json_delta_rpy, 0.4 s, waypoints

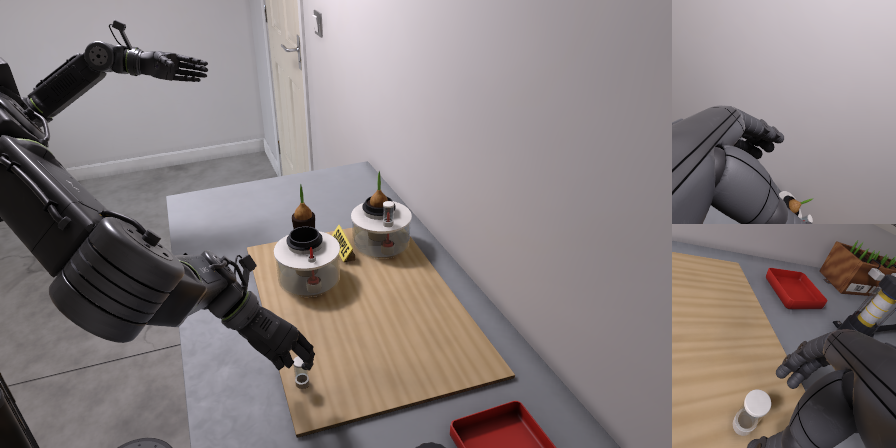R 347 -408 91, 26 10 -96, 34 -94 0, 54, tips 13 5 105, 20 73 105, 5 72 105, -9 34 55, -18 33 50. L 528 218 418, 27 -96 -3, -93 -27 27, 81, tips 13 10 103, 18 -89 104, 3 -89 105, -11 -90 102, -24 -88 86. Base. Camera 22 -961 746, 52 67 -53, 77 -63 -4

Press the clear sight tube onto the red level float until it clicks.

{"right": {"position": {"x": 14.0, "y": -3.3, "z": -29.9}, "rotation": {"roll": 0.0, "pitch": -0.1, "yaw": 0.0}, "grip": 0.48, "thumb": {"thumb_x": -0.2, "thumb_y": 8.2, "thumb_z": -0.1}, "index": {"index_x": 0.0, "index_y": -10.1, "index_z": 0.0}, "middle": {"middle_x": 0.0, "middle_y": -8.2, "middle_z": 0.0}, "ring": {"ring_x": 0.0, "ring_y": 0.1, "ring_z": -0.4}, "little": {"little_x": 0.6, "little_y": 0.2, "little_z": -0.8}}, "left": {"position": {"x": 0.0, "y": -0.1, "z": 0.1}, "rotation": {"roll": 0.0, "pitch": 0.1, "yaw": 0.0}}, "base": {"forward": 0.2, "left": 0.0, "turn_left": 0.0}}
